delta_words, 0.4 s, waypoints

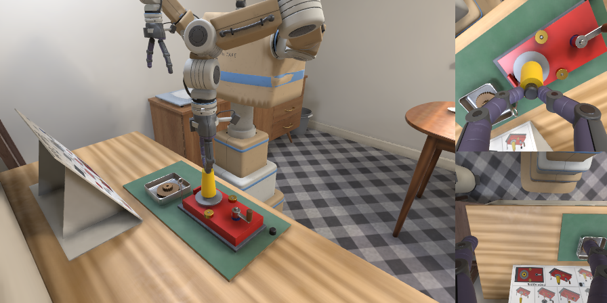R -252 184 1021, 0 100 0, 68 0 -73, 126, tips 0 -74 146, 0 74 147. L -55 360 607, 0 100 0, 26 0 -97, 13, tips 0 15 146, 0 -15 147. Base. Camera 522, 0 47 88, 100 0 0

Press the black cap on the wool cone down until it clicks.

R tipaway 0i500500500 L right 1 up 2 tipaway 0 close 13t500483492i500525487 B500500500
